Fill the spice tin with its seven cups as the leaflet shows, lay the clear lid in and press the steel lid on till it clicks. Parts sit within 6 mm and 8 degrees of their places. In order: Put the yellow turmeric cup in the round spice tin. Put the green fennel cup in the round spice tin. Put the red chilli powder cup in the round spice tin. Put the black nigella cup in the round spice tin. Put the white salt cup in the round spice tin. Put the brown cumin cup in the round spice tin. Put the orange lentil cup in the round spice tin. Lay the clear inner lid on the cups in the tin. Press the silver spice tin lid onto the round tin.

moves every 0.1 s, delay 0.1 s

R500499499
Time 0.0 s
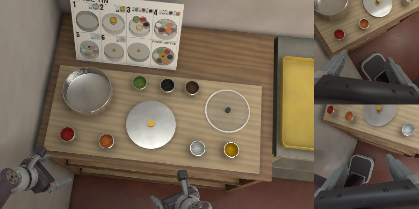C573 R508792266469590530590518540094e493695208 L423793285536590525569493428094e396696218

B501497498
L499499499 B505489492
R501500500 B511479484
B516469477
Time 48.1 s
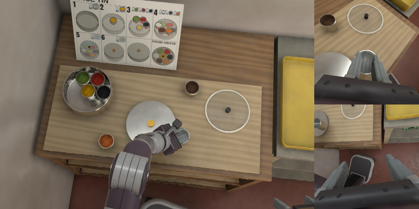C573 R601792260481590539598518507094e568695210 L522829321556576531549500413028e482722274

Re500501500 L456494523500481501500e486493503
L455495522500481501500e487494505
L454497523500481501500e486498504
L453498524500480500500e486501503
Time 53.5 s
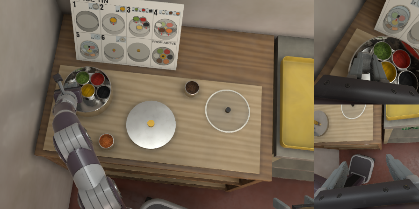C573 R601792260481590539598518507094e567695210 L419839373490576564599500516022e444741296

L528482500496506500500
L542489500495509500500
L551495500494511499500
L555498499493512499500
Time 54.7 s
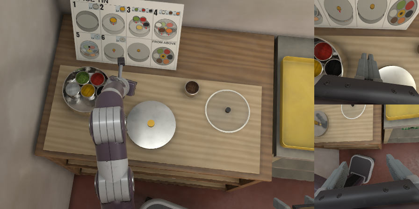C573 R601792260481590539598518507094e567695210 L477832373513590542595500469004e470726305

L552502499494513502500
L552503500494512503500
L550504500495512503500
L547504500495511502500
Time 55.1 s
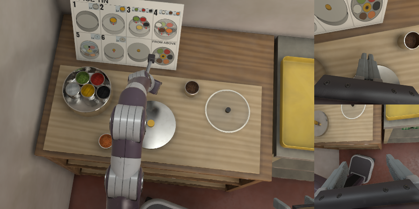C573 R601792260481590539598518507094e567695210 L500834372516594530588500452004e483730307

L541503500496510502500
L533502499497508502500
L524501499498506501500
L515501499499503500500
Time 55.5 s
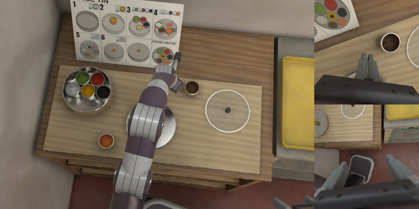C573 R601792260481590539598518507094e567695210 L519836372516596522579500439004e493736308

L507500500500502500500
L502499500500501500500
hold
hold
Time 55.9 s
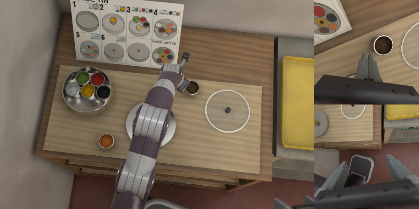C573 R601792260481590539598518507094e567695210 L523836372516597520577500436004e495738309

L504500499
L510501500
L519503501
L526505501
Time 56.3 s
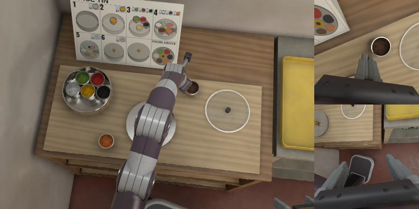C573 R601792260481590539598518507094e567695210 L526837372516597520577500436004e497738309

L525510501
L522512501
L514514500
L506514500
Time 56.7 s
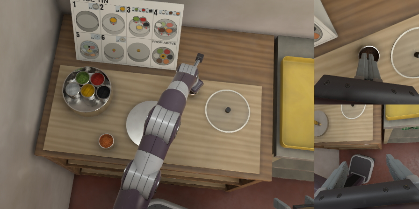C573 R601792260481590539598518507094e567695210 L537842373516597519577500436004e503745310

L501510500
L500505500
L499502499
hold
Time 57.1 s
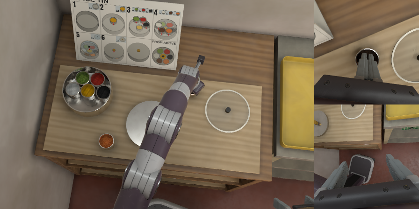C573 R601792260481590539598518507094e567695210 L538846373516597520577500436004e504749311

hold
L500500498
L501500498500500500526
hold
hold
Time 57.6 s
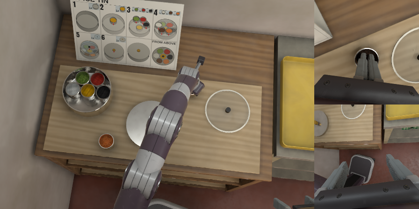C573 R601792260481590539598518507094e567695210 L538846372516597520577500436021e504749310

L499499499
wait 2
L499494499
L498487499
L493478498
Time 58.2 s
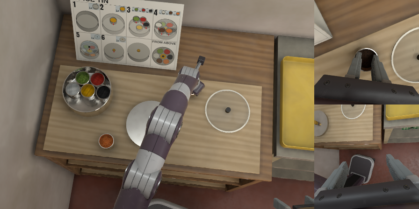C573 R601792260481590539598518507094e567695210 L538846372516597520577500436027e504748310

L486471497
L474470496
L462473494500501500500
L454480493
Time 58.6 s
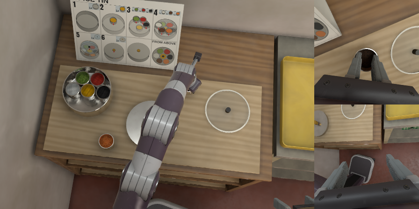C573 R601792260481590539598518507094e567695210 L532835372516597520577500436027e500739308

L449485492
L447489492499500500500
L446492492
L446495492
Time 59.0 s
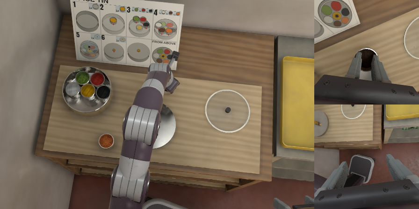C573 R601792260481590539598518507094e567695210 L511828369517596520576500435027e488728305

L445496491500499500500
L445497491
L445499491499498500500
L445500492
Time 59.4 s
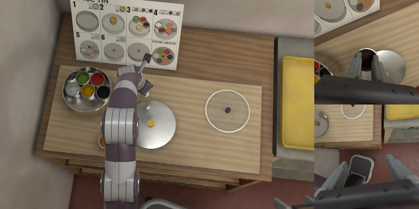C573 R601792260481590539598518507094e567695210 L487826367517596521577500436027e475724303

L445500492500498501500
L445500492500498501500
L445501491500498500500
L446501491500498500500
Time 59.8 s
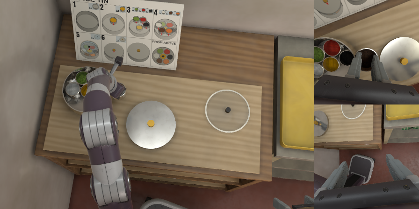C573 R601792260481590539598518507094e567695210 L463826364517596521579500438027e462724302

L447501492500498501500
L452502492500498501500
L457501493
L465500494
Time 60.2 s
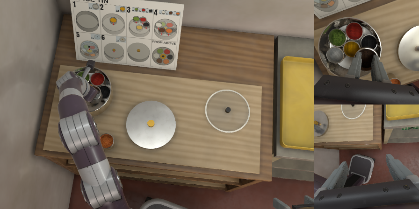C573 R601792260481590539598518507094e567695210 L441827361516596521580499440027e450726300

L474500495500499501500
L482500496
L489499498
hold
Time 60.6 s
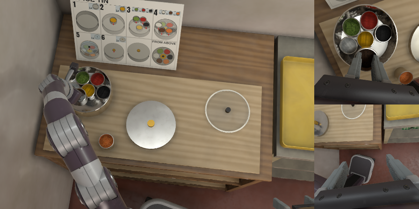C573 R601792260481590539598518507094e567695210 L428828360516596521581500441027e443729299

L499499499
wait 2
L501498499
hold
L502498499
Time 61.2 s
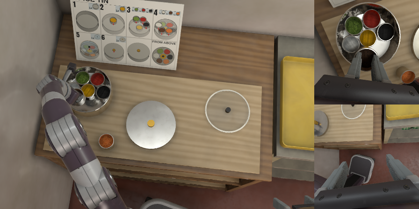C573 R601792260481590539598518507094e567695210 L427828360515597521581500441027e442729299

L502497499
hold
hold
hold
L500503498
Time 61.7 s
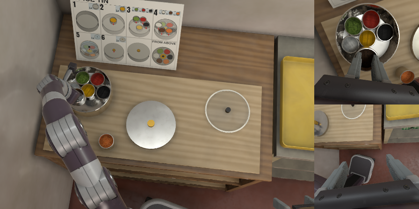C573 R601792260481590539598518507094e567695210 L427828360515597521581500441027e443729299

L499507497
L498509495
L497510494
L497510494
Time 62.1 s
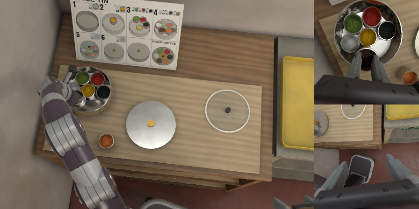C573 R601792260481590539598518507094e567695210 L426831359515597521581500441027e442730299

L498508495
L500511497
L500515499
L500515500
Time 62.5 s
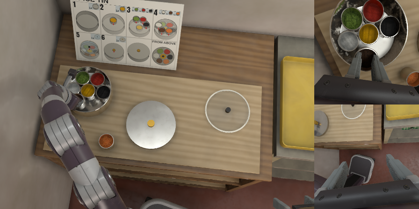C573 R601792260481590539598518507094e567695210 L426837357515597521581500441027e440733300

L499514500
L499512501
L499511500
L500507500
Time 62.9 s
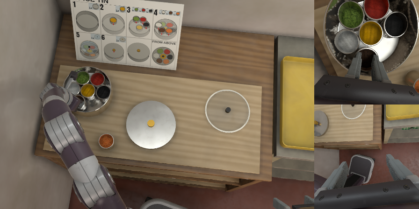C573 R601792260481590539598518507094e567695210 L425843358515597521581500441027e439738302

L500504499
L500501499
L500500499
hold
